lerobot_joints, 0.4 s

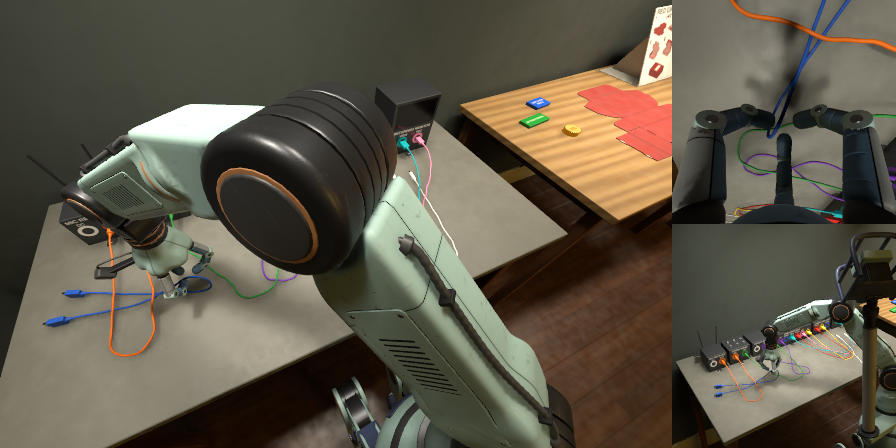R joints -41 29 83 -8 60 63, 414 359 68, 0 0 -100, 95 -31 0, 23, tips 0 -19 132, 17 10 133, -16 10 132. Torso joints 166. Base. Camera 48 180 589, 56 -25 -79, -41 -91 0
{"j1.pos": -40.6, "j2.pos": 29.5, "j3.pos": 82.7, "j4.pos": -8.4, "j5.pos": 59.5, "j6.pos": 62.6, "grip.pos": 16, "thumb_x.pos": 0.0, "thumb_y.pos": -19.4, "thumb_z.pos": 132.4, "index_x.pos": 16.6, "index_y.pos": 9.8, "index_z.pos": 132.7, "middle_x.pos": -16.4, "middle_y.pos": 9.8, "middle_z.pos": 132.4, "t1.pos": 166.0, "forward.pos": 0.0, "left.pos": 0.0, "turn_left.pos": 0.0}

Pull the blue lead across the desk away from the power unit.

{"j1.pos": -40.5, "j2.pos": 29.8, "j3.pos": 83.0, "j4.pos": -8.4, "j5.pos": 58.9, "j6.pos": 62.6, "grip.pos": 16, "thumb_x.pos": 0.0, "thumb_y.pos": -19.9, "thumb_z.pos": 132.8, "index_x.pos": 16.6, "index_y.pos": 9.7, "index_z.pos": 132.7, "middle_x.pos": -16.8, "middle_y.pos": 10.2, "middle_z.pos": 133.0, "t1.pos": 166.0, "forward.pos": -0.1, "left.pos": 0.0, "turn_left.pos": 0.0}
